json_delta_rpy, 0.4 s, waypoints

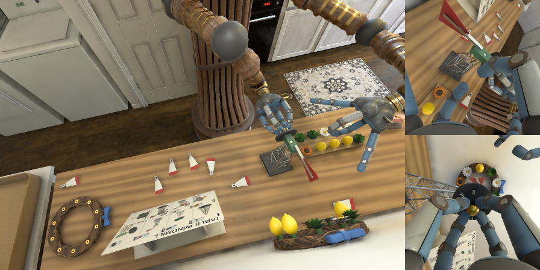R 664 83 1038, 100 6 -1, 5 -69 73, 22, tips 0 -20 180, 21 0 180, 0 21 180, -21 0 180. L 760 202 1112, 4 -76 -64, 5 -64 77, 30, tips 0 24 163, 146 0 158, 0 -25 163, -146 0 157. Base. Camera 989 -268 1754, -47 2 -88, 20 98 -9

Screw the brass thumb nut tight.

{"right": {"position": {"x": 1.8, "y": 0.4, "z": 0.1}, "grip": 0.03, "thumb": {"thumb_x": 0.0, "thumb_y": 9.1, "thumb_z": -6.0}, "index": {"index_x": -13.7, "index_y": 0.1, "index_z": -8.4}, "middle": {"middle_x": 0.0, "middle_y": -15.7, "middle_z": -9.5}, "ring": {"ring_x": 14.9, "ring_y": 0.0, "ring_z": -9.4}}, "left": {"position": {"x": 0.3, "y": -0.1, "z": -0.2}, "thumb": {"thumb_x": 0.0, "thumb_y": 0.0, "thumb_z": -0.1}, "index": {"index_x": -0.3, "index_y": 0.0, "index_z": 0.8}, "middle": {"middle_x": 0.0, "middle_y": 0.2, "middle_z": -0.4}, "ring": {"ring_x": 0.0, "ring_y": 0.0, "ring_z": 0.2}}, "base": {"forward": 0.1, "left": 0.0, "turn_left": 0.0}}
